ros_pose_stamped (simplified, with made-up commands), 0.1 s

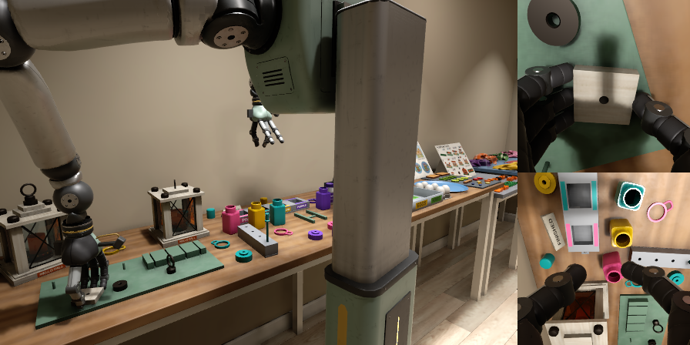R 478 -201 330, -1 0 -100, -100 7 1, 29, tips 0 -24 145, 23 102 129, 0 23 146, -23 101 131. L 348 471 30, 0 0 -100, -83 56 0, 48, tips 0 33 145, 23 -32 146, 0 -32 146, -23 -32 146. Base. Camera -397 569 426, 74 -64 -18, -66 -75 -2
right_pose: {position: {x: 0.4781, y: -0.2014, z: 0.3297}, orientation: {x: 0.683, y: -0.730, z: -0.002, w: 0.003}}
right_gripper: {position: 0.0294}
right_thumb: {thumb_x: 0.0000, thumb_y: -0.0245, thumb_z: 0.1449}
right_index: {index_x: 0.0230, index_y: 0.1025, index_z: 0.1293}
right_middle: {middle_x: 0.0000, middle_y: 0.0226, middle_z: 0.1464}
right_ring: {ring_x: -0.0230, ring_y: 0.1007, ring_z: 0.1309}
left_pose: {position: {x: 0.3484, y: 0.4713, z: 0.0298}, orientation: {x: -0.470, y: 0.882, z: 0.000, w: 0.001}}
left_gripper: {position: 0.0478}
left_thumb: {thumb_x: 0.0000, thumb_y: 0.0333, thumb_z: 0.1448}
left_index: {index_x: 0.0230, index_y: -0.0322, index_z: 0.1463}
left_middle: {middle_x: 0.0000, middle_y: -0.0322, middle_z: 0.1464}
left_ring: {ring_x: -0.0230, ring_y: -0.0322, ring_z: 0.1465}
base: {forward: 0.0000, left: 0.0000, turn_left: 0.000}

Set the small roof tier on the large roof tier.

right_pose: {position: {x: 0.4781, y: -0.2015, z: 0.3298}, orientation: {x: 0.683, y: -0.730, z: -0.003, w: 0.002}}
right_gripper: {position: 0.0298}
right_thumb: {thumb_x: 0.0000, thumb_y: -0.0250, thumb_z: 0.1448}
right_index: {index_x: 0.0230, index_y: 0.1017, index_z: 0.1297}
right_middle: {middle_x: 0.0000, middle_y: 0.0224, middle_z: 0.1464}
right_ring: {ring_x: -0.0230, ring_y: 0.1035, ring_z: 0.1283}
left_pose: {position: {x: 0.3537, y: 0.4655, z: 0.0536}, orientation: {x: -0.471, y: 0.882, z: 0.000, w: 0.001}}
left_gripper: {position: 0.0325}
left_thumb: {thumb_x: 0.0000, thumb_y: 0.0224, thumb_z: 0.1428}
left_index: {index_x: 0.0230, index_y: -0.0256, index_z: 0.1455}
left_middle: {middle_x: 0.0000, middle_y: -0.0256, middle_z: 0.1455}
left_ring: {ring_x: -0.0230, ring_y: -0.0257, ring_z: 0.1456}
base: {forward: -0.0001, left: -0.0001, turn_left: 0.000}
